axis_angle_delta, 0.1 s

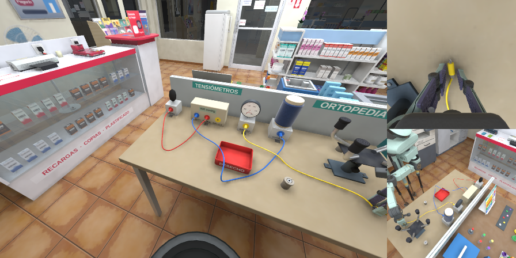R 447 -613 21, -1 -1 -100, -76 65 0, 25. Base. Camera 241 3 517, 76 3 -64, 3 -100 0

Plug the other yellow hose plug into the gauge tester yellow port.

position: 0.1 0.1 0.0; rotation: -0.64 -0.28 0.72 0.1; gripper: 0.0
base: 0.0 0.0 0.0
